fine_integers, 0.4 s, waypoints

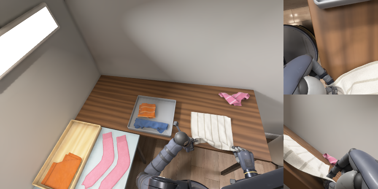R 403 -158 27, 69 13 -71, 70 13 71, 0, tips 16 40 124, 16 54 125, 7 45 63, -10 43 56, -22 42 51. L 414 64 28, 40 -78 -48, 22 -43 88, 0, tips 13 -40 125, 17 -52 126, 6 -45 63, -10 -43 56, -22 -42 51. Base. Camera 54 213 972, 58 24 -78, 21 -97 -14
40253,-15800,2682,16081,19471,8033,0,1563,4049,12357,1636,5438,12461,667,4491,6273,-1004,4332,5583,-2172,4164,5067,41388,6404,2836,20292,4949,2911,0,1283,-4027,12450,1655,-5183,12573,629,-4495,6274,-1006,-4339,5569,-2182,-4161,5065,0,0,0

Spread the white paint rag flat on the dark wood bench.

39098,-15746,2521,16061,19448,8056,0,1848,6808,11025,2209,2732,10968,662,4463,6280,-1034,4282,5609,-2132,4164,5067,40352,6533,2588,20309,4969,2948,0,1929,-7216,10851,2334,-1973,10783,630,-4420,6327,-1037,-4281,5568,-2134,-4140,5100,3,0,-2
